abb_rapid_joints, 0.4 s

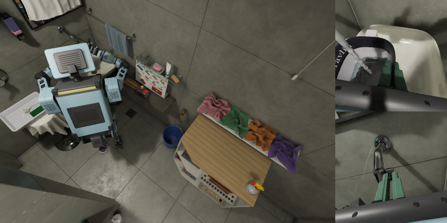R joints 103 27 -60 95 32 -36 41, 698 -23 343, 80 59 -7, 59 -80 0, 8. L joints 107 23 -76 86 64 -51 8, 663 -13 161, 53 -56 -64, -80 -59 -14, 6. Torso joints 383. Base. Camera -931 -338 1549, 46 -22 -86, -29 -95 9
T_ROB_R: MoveAbsJ [102.5,27.4,-59.8,95.1,31.6,-36.0,40.6], vmax, fine, tool0;
T_ROB_R: g_MoveTo 7.8;
T_ROB_L: MoveAbsJ [106.6,23.0,-75.6,86.4,63.7,-50.7,8.0], vmax, fine, tool0;
T_ROB_L: g_MoveTo 5.8;
Set_torso [383.1];
Set_base [0.0,0.0,0.0];

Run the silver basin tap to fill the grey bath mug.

T_ROB_R: MoveAbsJ [103.0,27.9,-60.7,94.8,33.7,-36.1,39.7], vmax, fine, tool0;
T_ROB_R: g_MoveTo 0.1;
T_ROB_L: MoveAbsJ [106.8,23.0,-75.7,86.7,63.1,-50.7,8.2], vmax, fine, tool0;
T_ROB_L: g_MoveTo 0.0;
Set_base [-0.1,0.0,0.0];
